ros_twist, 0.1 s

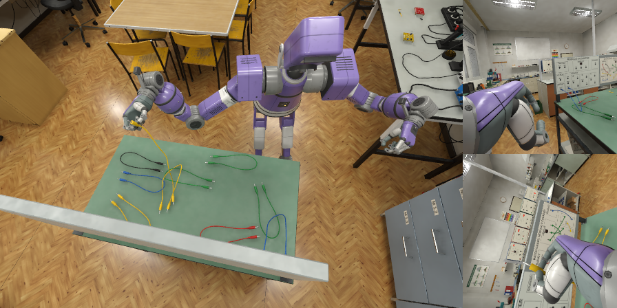R 373 -576 446, 90 42 16, 44 -82 -36, 0, tips 19 35 106, 19 55 108, 6 45 63, -10 43 56. L 372 341 231, 22 -62 -75, -88 20 -42, 10, tips 17 -29 106, 17 -65 108, 6 -44 74, -10 -40 66. Base. Camera 813 -249 1018, -49 -3 -87, 2 100 -4

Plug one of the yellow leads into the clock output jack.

right_twist: {linear: {x: 0.183, y: 0.180, z: 0.060}, angular: {x: 0.00, y: 0.00, z: 0.00}}
right_gripper: {position: 0.000}
right_thumb: {thumb_x: 0.003, thumb_y: 0.001, thumb_z: 0.009}
right_index: {index_x: 0.000, index_y: 0.000, index_z: 0.000}
right_middle: {middle_x: 0.000, middle_y: 0.000, middle_z: 0.000}
right_ring: {ring_x: 0.000, ring_y: 0.000, ring_z: 0.000}
left_twist: {linear: {x: 0.000, y: 0.000, z: 0.000}, angular: {x: 0.00, y: 0.00, z: 0.00}}
left_gripper: {position: 0.010}
left_thumb: {thumb_x: 0.000, thumb_y: 0.000, thumb_z: 0.000}
left_index: {index_x: 0.000, index_y: 0.000, index_z: 0.000}
left_middle: {middle_x: 0.000, middle_y: 0.000, middle_z: 0.000}
left_ring: {ring_x: 0.000, ring_y: 0.000, ring_z: 0.000}
cmd_vel: {linear: {x: 0.000, y: 0.000}, angular: {z: 0.00}}
